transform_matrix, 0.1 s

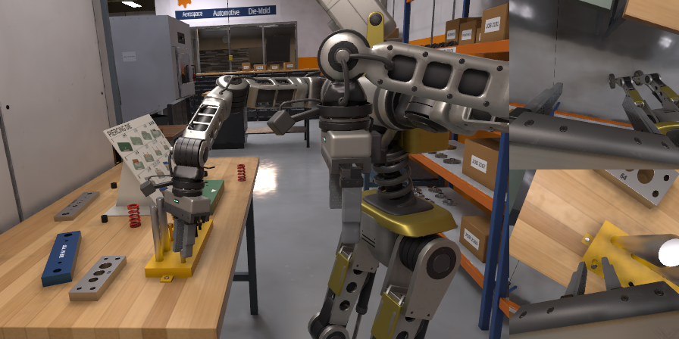R 530 49 914, 18 8 -98, 41 -91 0, 28. L 336 385 1083, 0 0 -100, -35 -94 0, 110. Base. Camera 586 831 1283, -27 -93 -25, -96 29 -4
right matrix: 0.894 0.412 0.176 0.530 0.404 -0.911 0.083 0.049 0.195 -0.003 -0.981 0.914; gripper: 0.028
left matrix: 0.938 -0.346 -0.003 0.336 -0.346 -0.938 0.000 0.385 -0.002 0.001 -1.000 1.083; gripper: 0.110
base: 0.000 0.000 0.000

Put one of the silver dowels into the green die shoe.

right matrix: 0.894 0.412 0.178 0.530 0.403 -0.911 0.084 0.049 0.196 -0.003 -0.981 0.908
